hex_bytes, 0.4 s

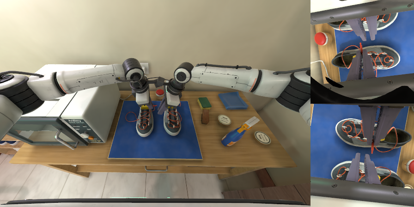R 28 470 360, -30 95 6, -2 -7 100, 13. L -25 446 376, 19 96 22, 7 20 -98, 5. Base. Head 0 49. Camera 608, 0 75 66, 100 0 0

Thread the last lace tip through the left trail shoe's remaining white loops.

8007E67F67DC7D67FFD469046683E5993849843FFF800800800800800
